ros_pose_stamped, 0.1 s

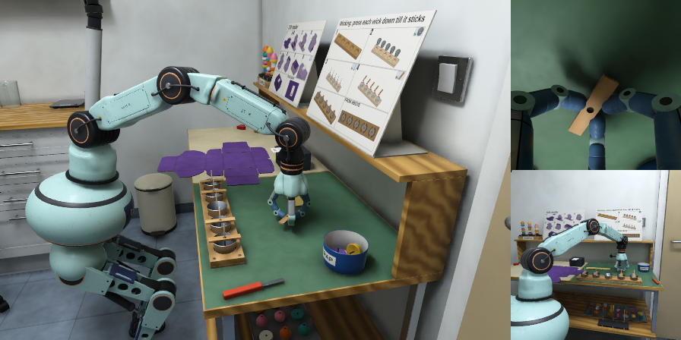R 518 -385 16, 0 0 -100, 70 -71 0, 17, tips 0 -20 132, 12 9 131, -12 9 131. Base. Camera 255 -1170 503, 19 91 -38, 98 -21 -1
pose: {position: {x: 0.5177, y: -0.3852, z: 0.0163}, orientation: {x: -0.924, y: -0.381, z: 0.001, w: 0.001}}
gripper: {position: 0.0169}
thumb: {thumb_x: 0.0000, thumb_y: -0.0198, thumb_z: 0.1317}
index: {index_x: 0.0121, index_y: 0.0086, index_z: 0.1308}
middle: {middle_x: -0.0119, middle_y: 0.0086, middle_z: 0.1307}
base: {forward: 0.0000, left: 0.0000, turn_left: 0.000}

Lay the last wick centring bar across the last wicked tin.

pose: {position: {x: 0.5002, y: -0.3798, z: 0.0563}, orientation: {x: -0.943, y: -0.332, z: 0.001, w: 0.001}}
gripper: {position: 0.0020}
thumb: {thumb_x: 0.0000, thumb_y: -0.0170, thumb_z: 0.1304}
index: {index_x: 0.0110, index_y: 0.0065, index_z: 0.1295}
middle: {middle_x: -0.0106, middle_y: 0.0064, middle_z: 0.1298}
base: {forward: 0.0000, left: -0.0001, turn_left: 0.000}
